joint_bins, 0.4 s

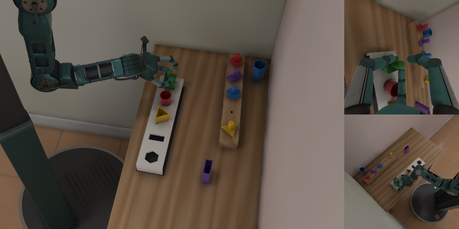R joints 26 -13 115 40 -86 31, 440 -65 908, 76 -14 -64, 15 -91 38, 34, tips 0 -25 152, 20 12 151, -23 13 152. Torso joints 772. Base. Camera -133 -988 2247, 30 47 -83, 85 -53 0

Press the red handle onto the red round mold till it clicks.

127 130 138 127 119 137 63 128 127 128 128 128 128 128 128 128 128 128 128 128
